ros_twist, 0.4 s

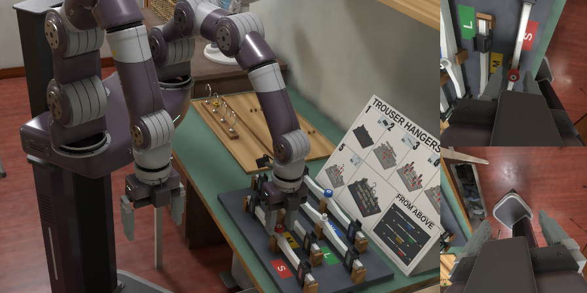R 311 -279 211, 0 0 -100, -52 -85 0, 94. L 492 -15 95, 0 0 -100, -64 -77 0, 42. Base. Camera 780 -980 931, -36 76 -53, 89 46 6

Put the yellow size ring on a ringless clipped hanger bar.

right_twist: {linear: {x: 0.000, y: 0.000, z: 0.000}, angular: {x: 0.00, y: 0.00, z: 0.00}}
right_gripper: {position: 0.094}
left_twist: {linear: {x: -0.039, y: 0.086, z: 0.103}, angular: {x: 0.00, y: 0.00, z: 0.19}}
left_gripper: {position: 0.042}
cmd_vel: {linear: {x: 0.000, y: 0.000}, angular: {z: 0.000}}
